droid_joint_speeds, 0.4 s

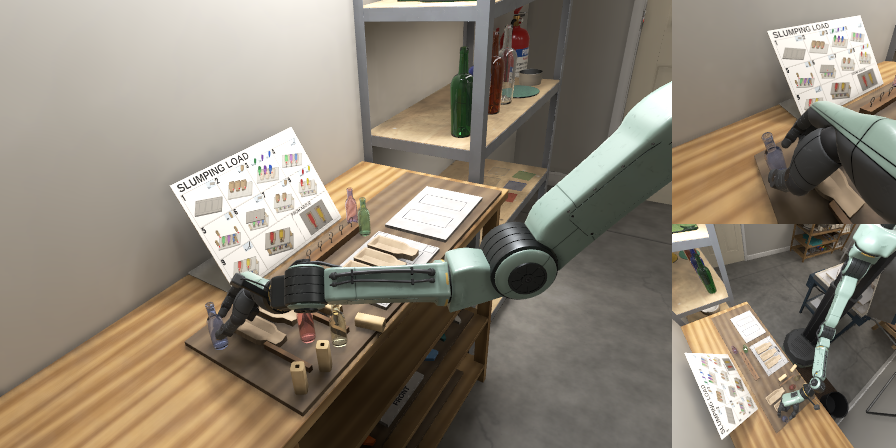R joints -30 37 56 -43 -52 112, 830 298 72, 57 42 -70, 61 -79 2, 26, tips 20 25 148, 20 88 150, 8 52 90, -14 48 80. Torso joints 672. Base. Camera 219 786 697, 47 -73 -50, -86 -49 -10

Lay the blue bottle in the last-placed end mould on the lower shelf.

[0.00, 0.06, -0.16, -0.06, 0.07, 0.09, 0.78, 0.000, 0.000, 0.000, 0.000, 0.000, 0.000, 0.000, 0.000, 0.000, 0.000, 0.000, 0.000, 0.000, 0.000, 0.000, 0.000]
